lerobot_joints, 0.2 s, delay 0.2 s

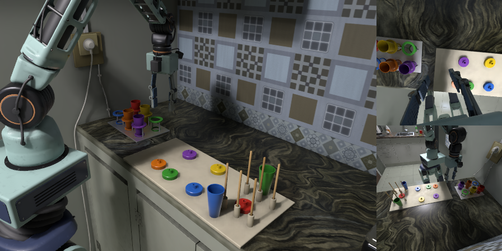R joints 54 29 53 106 -26 59 10, 478 -99 185, 0 1 -100, -1 -100 -1, 60. Torso joints 390. Base. Camera -378 -642 560, 81 41 -42, 46 -89 2
{"j1.pos": 54.1, "j2.pos": 28.8, "j3.pos": 52.7, "j4.pos": 105.8, "j5.pos": -26.0, "j6.pos": 58.5, "j7.pos": 9.6, "grip.pos": 44, "t1.pos": 390.2, "forward.pos": 0.0, "left.pos": 0.0, "turn_left.pos": 0.0}

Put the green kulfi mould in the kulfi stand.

{"j1.pos": 64.2, "j2.pos": 29.2, "j3.pos": 51.0, "j4.pos": 103.9, "j5.pos": -25.7, "j6.pos": 59.5, "j7.pos": -1.6, "grip.pos": 44, "t1.pos": 390.8, "forward.pos": -0.3, "left.pos": 0.0, "turn_left.pos": 0.0}
